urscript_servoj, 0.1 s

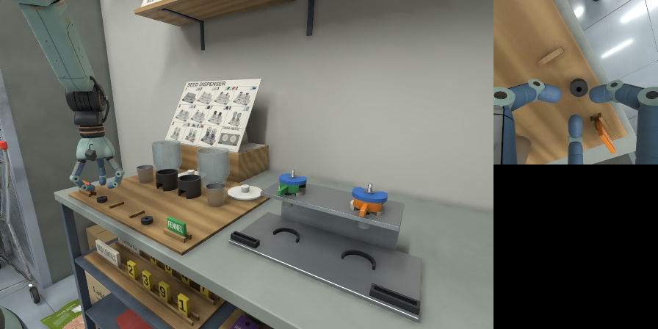R joints -40 26 111 -9 38 -72, 340 292 54, 0 -2 -100, -47 88 -1, 37, tips 0 -27 133, 23 13 133, -23 13 132. Torso joints 276. Base. Camera 15 -434 311, 80 54 -26, 56 -83 0
servoj([-0.6911, 0.4562, 1.9318, -0.1595, 0.6654, -1.2514])
rq_move(188)
set_thumb([0.000, -0.027, 0.133])
set_index([0.023, 0.013, 0.133])
set_middle([-0.023, 0.013, 0.132])
set_torso([0.276])
set_base([0.000, 0.000, 0.0000])

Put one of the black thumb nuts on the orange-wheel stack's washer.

servoj([-0.6980, 0.4729, 1.9318, -0.1575, 0.6434, -1.2533])
set_base([0.000, 0.000, -0.0001])
